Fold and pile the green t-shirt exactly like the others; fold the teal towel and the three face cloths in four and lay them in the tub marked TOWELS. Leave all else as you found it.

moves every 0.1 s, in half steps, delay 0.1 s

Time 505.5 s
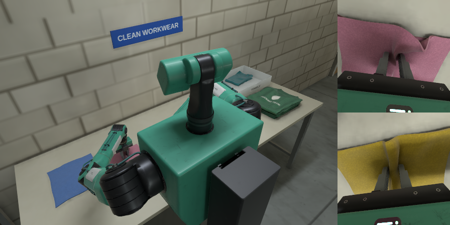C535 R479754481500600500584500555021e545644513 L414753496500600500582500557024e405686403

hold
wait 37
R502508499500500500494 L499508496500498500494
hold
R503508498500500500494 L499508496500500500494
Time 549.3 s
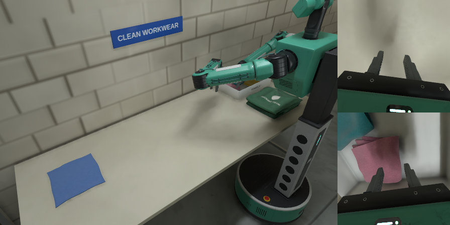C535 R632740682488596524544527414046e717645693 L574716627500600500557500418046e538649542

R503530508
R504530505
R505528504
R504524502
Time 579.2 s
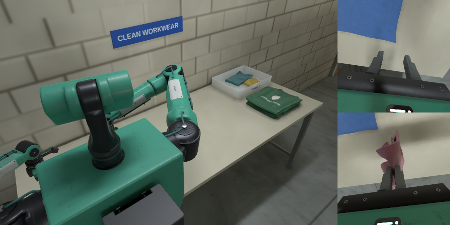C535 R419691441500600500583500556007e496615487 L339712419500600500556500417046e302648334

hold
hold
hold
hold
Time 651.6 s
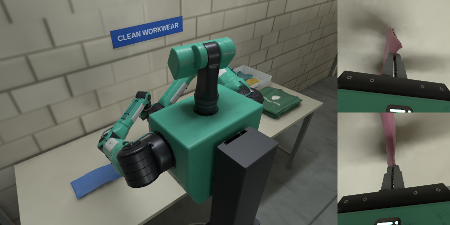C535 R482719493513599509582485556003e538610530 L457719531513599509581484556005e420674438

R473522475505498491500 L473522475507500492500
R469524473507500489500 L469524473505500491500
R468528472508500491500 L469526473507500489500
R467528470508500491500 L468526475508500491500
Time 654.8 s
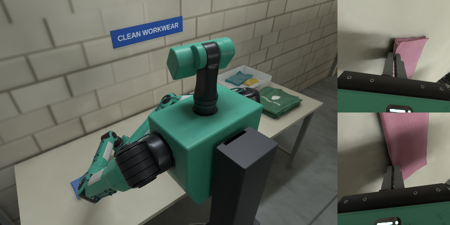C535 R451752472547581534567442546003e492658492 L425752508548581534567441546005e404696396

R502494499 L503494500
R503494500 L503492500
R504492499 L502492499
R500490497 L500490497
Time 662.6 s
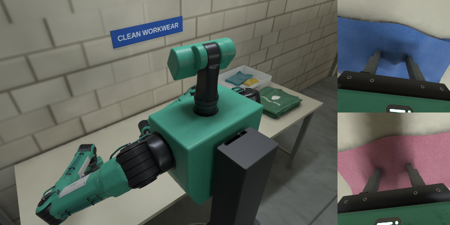C535 R452754499500600500558500419058e533661523 L379754457500600501583500556058e383680365

hold
R503504500500500500497 L503504498498500501497
hold
R503504500500500500497 L502506499500500500497
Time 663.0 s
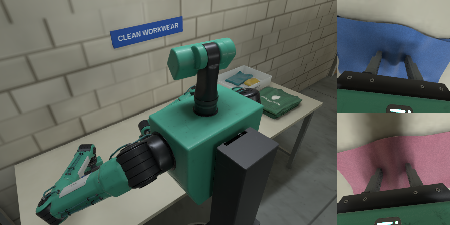C535 R452754499499600500558500419052e533661523 L379754457500600500583500556053e383680365

hold
R504504499500500500497 L503504498500500500497
hold
R503504500500500500497 L503506498498500501497
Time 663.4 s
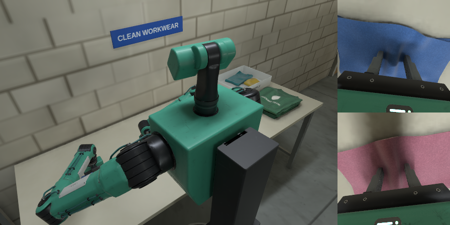C535 R452754499499600500558500419047e533661523 L379754457500600500583500556047e383680365

hold
R503504500500500500497 L503506498499500498497
hold
R504504499500500500497 L500506497500500500497
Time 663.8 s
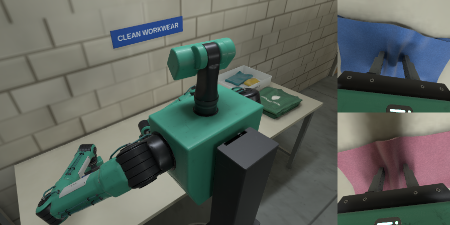C535 R452754499499600500558501419041e533661523 L379754457500600500583500556042e383680365

hold
R503506500500500497497 L503504498498500501497
hold
R503504500500500500497 L503506498500500500497
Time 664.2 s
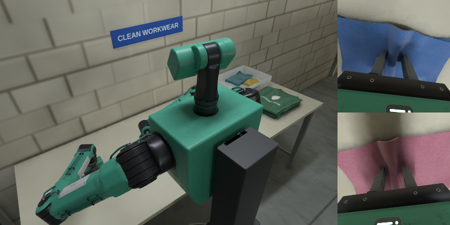C535 R452754499500600500558500419036e533661522 L379754457500600500583500556037e383680365

hold
R503504498500500500497 L503506498500500500497
hold
R503504500500500500497 L500504497499500498497
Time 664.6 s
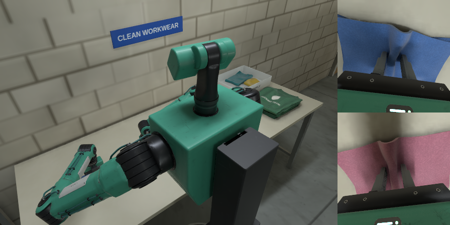C535 R452754499500600500558500419031e533661522 L379754457500600501583500556032e383680365

hold
R503504500500500500497 L503506498498500501497
hold
R504504499500500500497 L503506498500500500497
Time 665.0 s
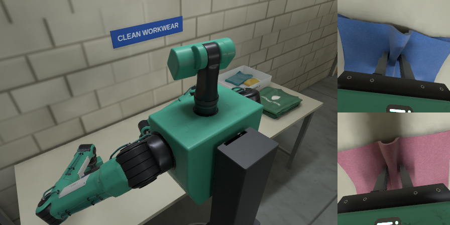C535 R452754499500600500558500419026e533661523 L379754457500600500583500556027e383680365

hold
R503506500500500500497 L503506498500500500497
hold
R503504500500500500497 L500506497497500500497
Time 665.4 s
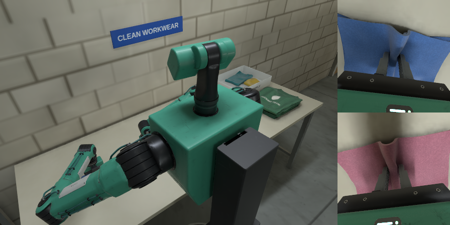C535 R452754499500600500558500419022e533661523 L379754457500600501583500556023e383680365

hold
R503504500500500500497
hold
R503504500500500500497
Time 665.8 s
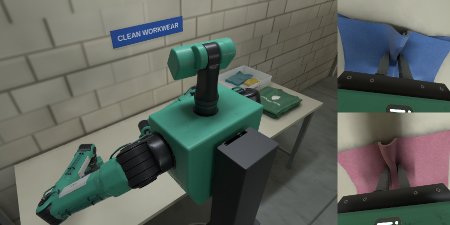C535 R452754499499600500558500419018e533661523 L379754457500600500583500556021e383680366

hold
hold
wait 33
R503506500500500500494 L502506496500500500494
hold
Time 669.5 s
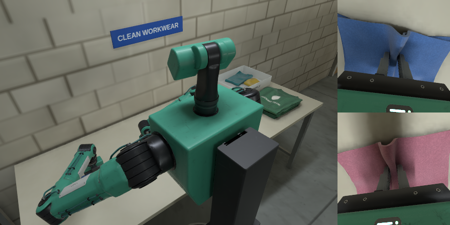C535 R452754499499600500558500419017e533661523 L379754457500600500583500556021e383680366

L502506499500500500494
hold
R503504500502500499495 L503506498498500501495
hold
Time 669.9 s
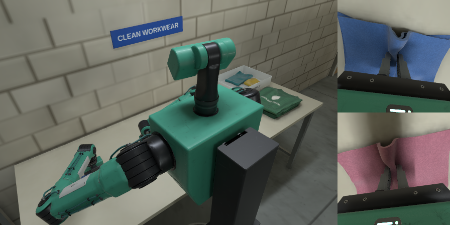C535 R452754499499600500558500419014e533661523 L379754457500600500583500556015e383680365

R503504500500500500504 L502506499500500500495
hold
hold
R503494500 L503494498498500501492
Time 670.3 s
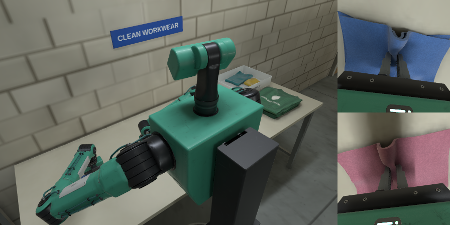C535 R452754499500600500558500419013e533661523 L379753457500600500583500556014e383680365

R503480500 L503480498
R503460500500500500492 L502464499500500500496e490482500
R503442500 L502444499
R502430499500500500496 L502430499500500500496
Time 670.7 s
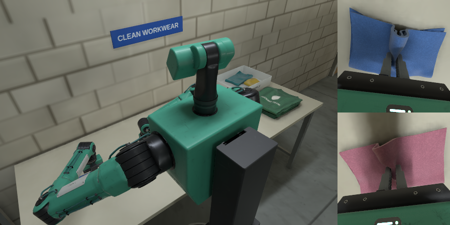C535 R452748499500600500558500419011e534659524 L379748457500600500583500556011e381678365

R502426499 L503426498
R502424499 L503422500
R503426500 L503424500
R503426500 L503426500
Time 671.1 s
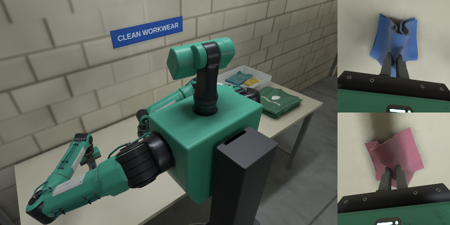C535 R452733499500600501558501419011e535651527 L379732457499600500583500556011e378673363

R504428499500498500500e503460510 L506430501
R512428506500490500500e510456513 L509430505500508500500
R521430511500482500500e518458514 L516430511500516500500
R527434515500478500500e523462513 L520432512500520500500
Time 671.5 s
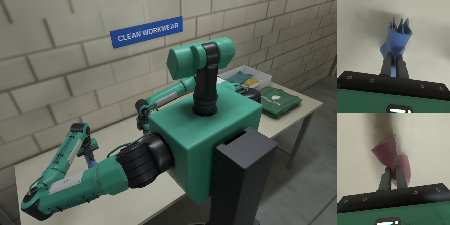C535 R453717500500600501562501421011e537642530 L380717458499600500585500553011e376668364

R528438516500474500500 L524436514499522498500
R531446517500472500500 L527446515499526498500
R533456520500472500500 L528456516500528500500
R536466520500472500500 L529466518500528500500
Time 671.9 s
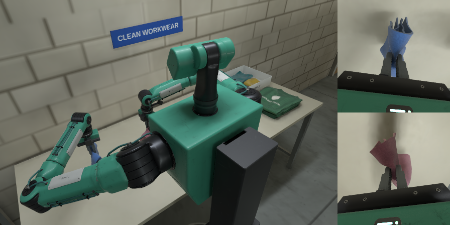C535 R459705503499600501576501435011e544633533 L385705461500600500593500537011e374664368

R539472521500470500500 L530470520500530500500
R540478522500470500500 L530478520500530500500
R541482524500470500500 L530482520500530500500e500490533
R541484524500468500500 L530484520500530500500
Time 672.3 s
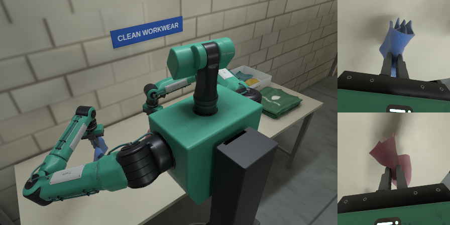C535 R468699509500600500590500456011e556629535 L392699466500600500599500513009e374662375

R540486522500468500500 L530486520500530500497
R540488522502470499500 L532488518502532499497
R541490524502470499500 L529488518502532499497
R541492524500468500500 L529490518500532500500
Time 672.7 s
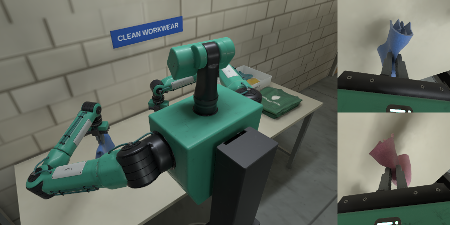C535 R475697513500600500597500475011e563627536 L397697469500600500600500492009e374661380

R541492524500468500500 L532494518500530500500
R541492524500470500500 L530492520500530500500
R540492522502470499500 L530492520500532500500e502484532
R540492522503470500500 L529492518500532500500e496468531
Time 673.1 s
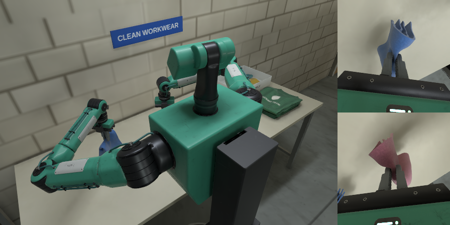C535 R484696518500600499600500498011e572627536 L403696474500600500595500470009e376661386

R540494522501468502500 L529492518500532500500e499478528
R541494524500468500500 L532494518502532499500e506492531
R541494524500470500500 L532494518500532500500
R541494524502470499500e539494495 L529494518500532500500
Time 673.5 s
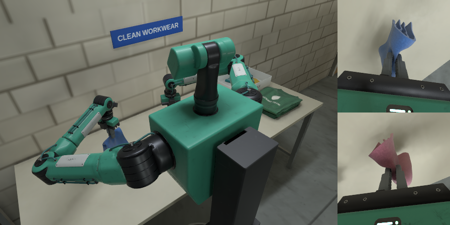C535 R492695523500600500598500522011e582625535 L410695478500600500586500448009e376657392

R540494522502468499500e535490493 L529492518500532500500
R540494522502468499500 L529494518502532499500
R540494522500470500500 L529494518502532499500
R540494522500470500497 L529494518500532500500
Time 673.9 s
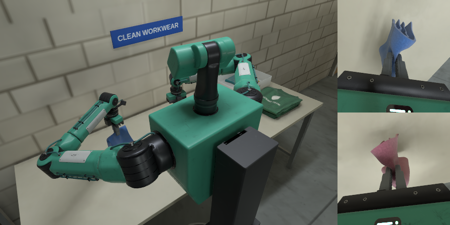C535 R501694529500600500590500544009e591624534 L416694482500600500571500430009e378656398

R537492522502470499500 L528494516500530500500
R524494512502482499500 L517494509500518500500
R508496501500494500500
hold
